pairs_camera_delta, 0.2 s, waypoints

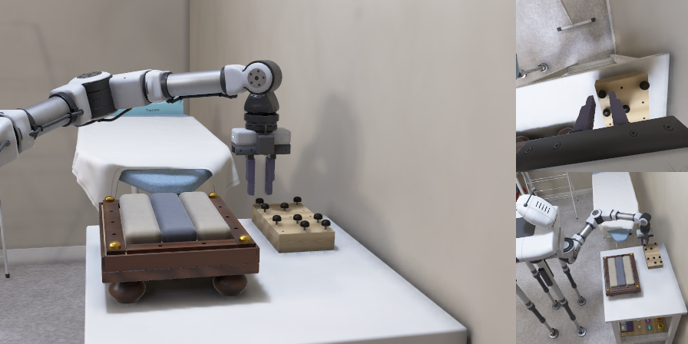R 4 33 1366, -2 98 20, 97 -3 24, 26. Base. Camera 384, 2 -98 -20

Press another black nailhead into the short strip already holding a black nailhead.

position x=+1 y=+1 z=+1 rotation rx=+0.2 ry=-0.2 rz=-0.1 | base forward=+0 left=+0 turn_left=+0.0
